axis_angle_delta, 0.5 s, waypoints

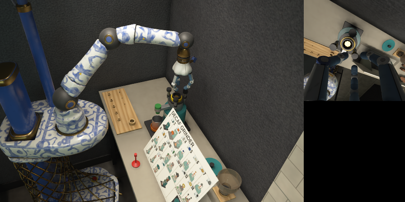R 600 92 1118, 0 -2 -100, 22 -98 2, 36, tips 0 -26 147, 23 13 147, -22 13 146. Base. Camera 376 -935 1957, 6 74 -67, 100 -6 2

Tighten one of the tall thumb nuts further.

position: 1.5 1.7 0.9; rotation: 0.00 0.01 1.00 49.9; gripper: 3.6; thumb: 0.0 0.0 0.0; index: 0.0 0.0 0.0; middle: 0.0 0.1 0.0
base: 0.0 0.0 0.0
